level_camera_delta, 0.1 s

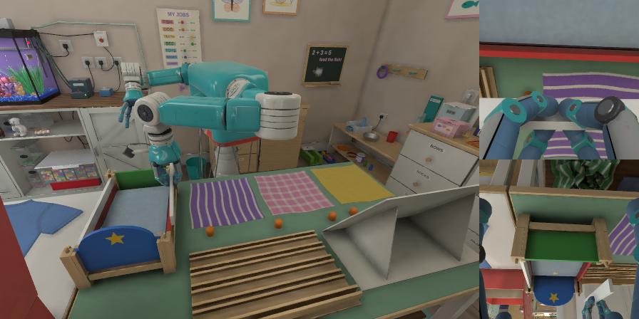R -410 321 853, 17 83 -53, 85 -40 -35, 126, tips 0 -73 123, 72 0 123, 0 72 123, -72 0 123. L -190 373 518, 5 100 2, -87 3 50, 7, tips 0 9 121, 10 0 123, 0 -11 123, -11 0 122. Base. Camera 546, 1 50 87, 100 -3 0

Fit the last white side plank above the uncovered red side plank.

R500500500 L485514500500505500493t500471475i457498446m500543445r542498449
